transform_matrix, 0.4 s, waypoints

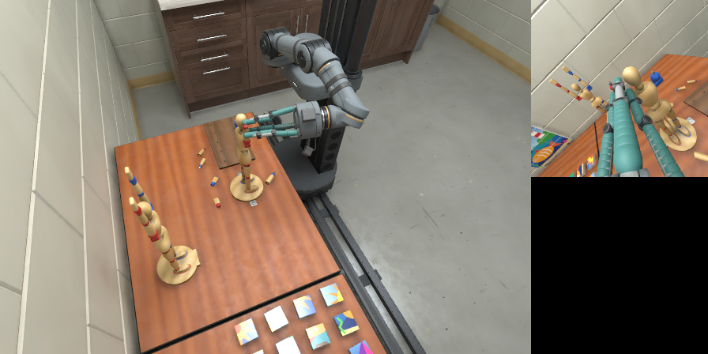R 481 456 332, 96 -25 -9, -24 -97 7, 25. Base. Camera 666 1048 920, -23 -56 -79, -93 37 0
matrix: 0.104 -0.243 0.964 0.481 0.046 -0.968 -0.249 0.456 0.994 0.070 -0.089 0.332; gripper: 0.025
base: 0.000 0.000 0.000

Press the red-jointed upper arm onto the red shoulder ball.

matrix: 0.094 -0.244 0.965 0.481 0.041 -0.968 -0.248 0.456 0.995 0.063 -0.081 0.334; gripper: 0.041
